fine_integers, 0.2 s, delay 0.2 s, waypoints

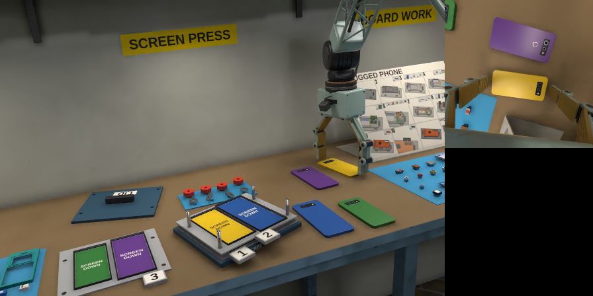R -245 -860 814, 0 1 -100, 15 -99 -1, 166. Base. Camera 442 106 1277, -29 -91 -31, -94 33 -9
-24471,-86033,81427,-31211,-2353,50,16559,0,0,0

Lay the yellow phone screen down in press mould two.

-24465,-86071,81453,-31223,-2354,57,16555,-3,-1,-1
